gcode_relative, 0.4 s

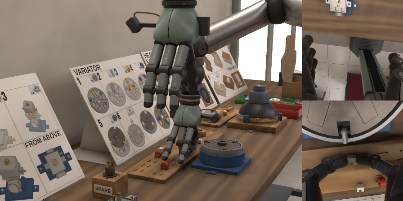R 566 -208 877, 0 6 -100, 5 100 6, 12, tips 0 -17 129, 23 98 133, 0 13 130, -23 101 131. L 414 254 1152, 0 0 -100, 0 -100 0, 126, tips 0 76 145, 23 -74 147, 0 -74 147, -23 -74 147. Base. Camera 110 1018 1309, 41 -89 -21, -91 -42 0

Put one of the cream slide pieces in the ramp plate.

T1 G91 G1 X-0.2 Y-0.1 Z15.1 A0.0 B0.0 C0.0 S0.0
T1 M100 (thumb) 0.0 2.2 -0.1
T1 M100 (index) 0.0 -6.4 6.3
T1 M100 (middle) 0.0 -1.7 0.3
T1 M100 (ring) 0.0 -9.2 6.6
